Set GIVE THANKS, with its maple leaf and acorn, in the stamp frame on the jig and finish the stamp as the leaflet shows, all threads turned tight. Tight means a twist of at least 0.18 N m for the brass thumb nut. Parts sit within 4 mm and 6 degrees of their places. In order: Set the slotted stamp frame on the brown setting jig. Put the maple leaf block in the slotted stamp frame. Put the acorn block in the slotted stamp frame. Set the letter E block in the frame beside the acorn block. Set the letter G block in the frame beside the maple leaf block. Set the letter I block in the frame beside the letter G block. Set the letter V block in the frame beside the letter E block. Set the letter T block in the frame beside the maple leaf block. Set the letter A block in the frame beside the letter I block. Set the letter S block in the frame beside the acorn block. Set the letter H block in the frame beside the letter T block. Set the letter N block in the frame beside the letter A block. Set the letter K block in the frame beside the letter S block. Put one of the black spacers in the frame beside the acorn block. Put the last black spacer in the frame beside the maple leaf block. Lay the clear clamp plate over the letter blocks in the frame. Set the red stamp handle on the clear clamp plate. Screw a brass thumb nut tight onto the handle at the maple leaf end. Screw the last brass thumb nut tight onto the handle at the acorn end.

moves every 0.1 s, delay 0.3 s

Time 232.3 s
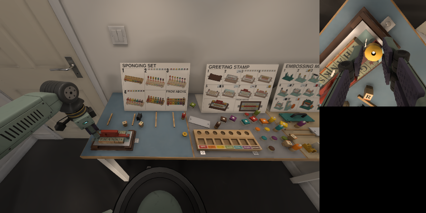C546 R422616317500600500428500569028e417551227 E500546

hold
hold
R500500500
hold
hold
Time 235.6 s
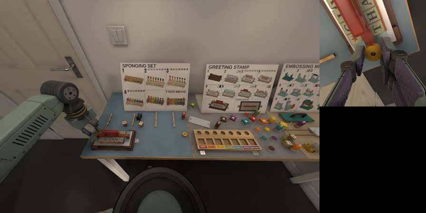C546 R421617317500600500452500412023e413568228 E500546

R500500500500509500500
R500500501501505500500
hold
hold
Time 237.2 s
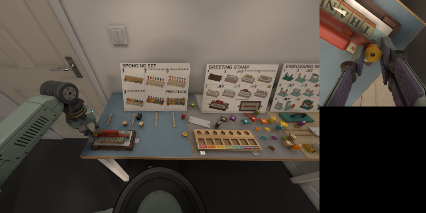C546 R421617317500600500417500444023e412571229 E500546

hold
R500486500e504476497
R503472500500499500510e506464498
R515468500500496500500e506468502
R530475502500492500500
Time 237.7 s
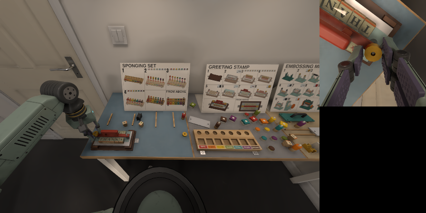C546 R421616317500600500417500445028e412571229 E500546

R546486504500488500500
R560495505500484500500
R565500504500482499500
R565500504500482499500e505476525
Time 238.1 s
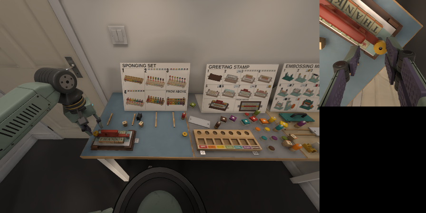C546 R428605318500600500420500440038e415558229 E500546

R566500504500482499500e502486534
R566500505500483499500e500495543
R566501505500482499500e500501551
R566500505500482499500e504500557
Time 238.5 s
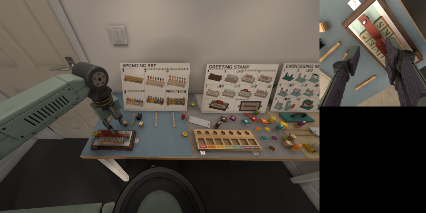C546 R454604320499600500437500422038e416549238 E500546

R565500504500483499500e509502562
R565500504500483499500e516501565
R566501505500482499500e523502569
R566501505500482499500e530505571
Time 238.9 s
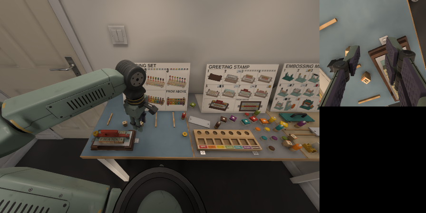C546 R482604322499600500460499408038e417547259 E500546

R567501505501482499500e537502567
R563505505501482499500e541505561
R551517504500486499500e536507548
R536530503500491498500e526509532
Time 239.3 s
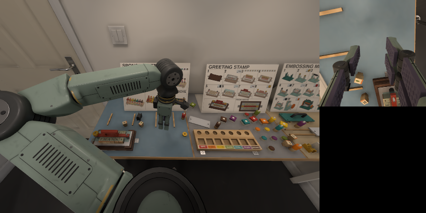C546 R509604323499600500484499401038e427547288 E500546

R520535502500495499500e514511520
R507531501
R501519500
hold
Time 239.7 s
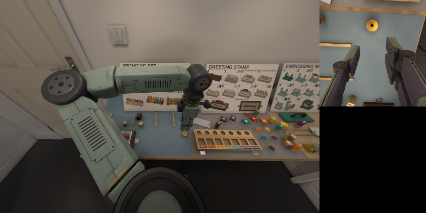C546 R531611325499600500505500400038e442549309 E500546

hold
hold
R503509501
R505519501
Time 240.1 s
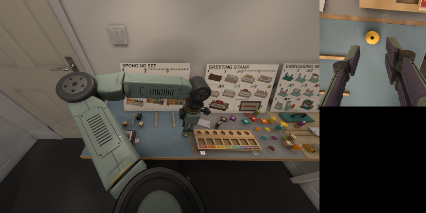C546 R532619325499600500507500400038e444552312 E500546

R505521500
R503517500
R501515500
R500514500
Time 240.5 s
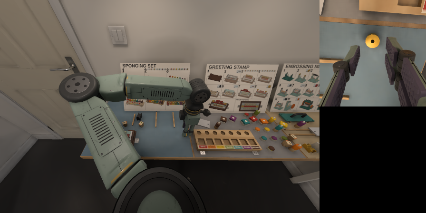C546 R533623325500600500506500400038e445554313 E500546

R500508500
R500503500
hold
hold
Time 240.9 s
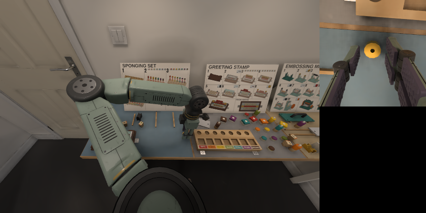C546 R534630325500600500506500400038e446557315 E500546

R500500500500500500476
hold
hold
hold
hold
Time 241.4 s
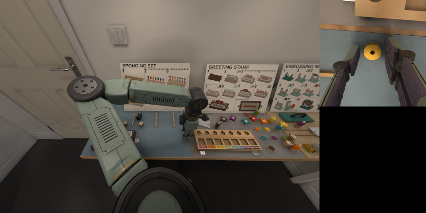C546 R534631325500600500506500400036e446557315 E500546

hold
hold
hold
R500492500
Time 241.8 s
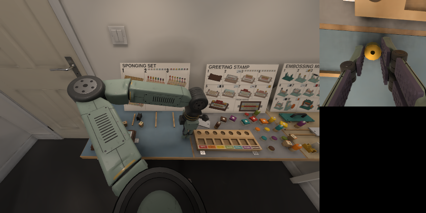C546 R534631325500600500506500400023e446557315 E500546

R500478500
R500463500
R499450500
R496451500500499500500
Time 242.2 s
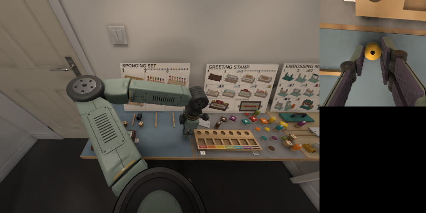C546 R534628325500600500506500400023e445556315 E500546

R492462499
R488475498500491500500e490501491
R486485498499479500500e488507492
R480491498499466500500e484499483
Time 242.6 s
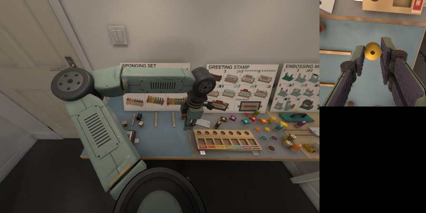C546 R533609325500600501507501400023e444549311 E500546

R472494498500456500500e478495474
R465497496500451500500e474502470
R462499495499449500500e473499463
R461500496499447500500e475492456
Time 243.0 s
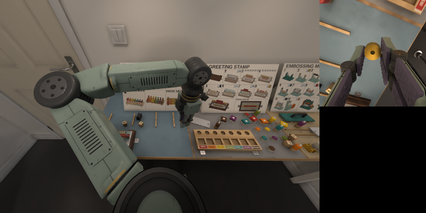C546 R526603324500600500543500410023e439548305 E500546

R461500496500447501500e476501460
R460500495500447501500e479502459
R461500496500448500500e483495454
R461500496500448500500e485500457
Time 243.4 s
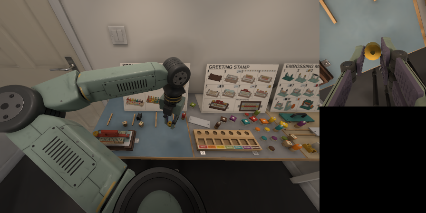C546 R510602322501600500593500464023e427547289 E500546

R460500495499447500500e486505458
R461500495499448500500e491498457
R461500496500448500500e496491454
R461500496500448500500e495501461
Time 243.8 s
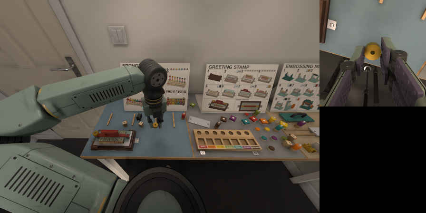C546 R493603320501600501592499540023e419548271 E500546

R460500496500447500500e497503463
R462500496499449500500e502494464
R464501495499451501500e501499470
R470503496500457501500e499506478
